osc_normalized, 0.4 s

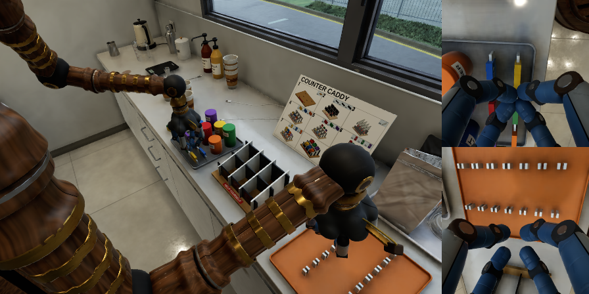R 549 -330 1056, 25 2 -97, -68 71 -16, 25, tips 0 -23 179, 22 0 178, 0 22 178, -23 0 178. L 460 314 950, 4 0 -100, -68 -73 -3, 7, tips 0 16 173, 11 1 171, 0 -10 171, -11 1 171. Base. Camera 174 -486 1641, 36 67 -65, 84 -54 -9

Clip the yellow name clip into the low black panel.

[0.000, 0.000, 0.000, 0.000, 0.000, 0.000, 0.75, 0.000, 0.000, 0.000, 0.000, 0.000, 0.000, 0.000, 0.000, 0.000, 0.000, 0.000, 0.000, 0.005, -0.034, -0.104, 0.001, 0.005, -0.047, 0.68, 0.000, 0.049, 0.032, 0.084, 0.000, 0.049, 0.000, -0.083, 0.049, -0.083, 0.000, 0.049, 0.000, 0.000, 0.000]
